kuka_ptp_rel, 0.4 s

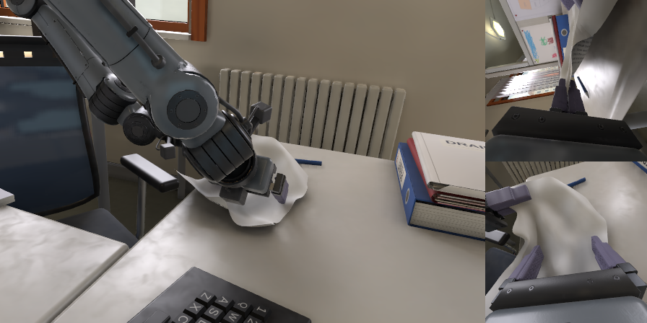R joints 50 8 -110 35 -4 32 -127, 535 17 20, 15 78 -61, 98 -19 0, 94. L joints -9 -7 -14 62 20 32 73, 490 147 56, 99 7 -7, -9 33 -94, 6. Torso joints 529. Base. Camera 599 -557 291, -14 92 -36, 98 18 7

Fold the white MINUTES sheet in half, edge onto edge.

R: PTP_REL {A1 -0.10, A2 -0.22, A3 -0.01, A4 -0.44, A5 0.03, A6 0.20, A7 -0.01}
R: GRIP(94.0)
L: PTP_REL {A1 0.76, A2 2.31, A3 -8.33, A4 0.05, A5 7.86, A6 5.94, A7 -15.59}
L: GRIP(0.0)
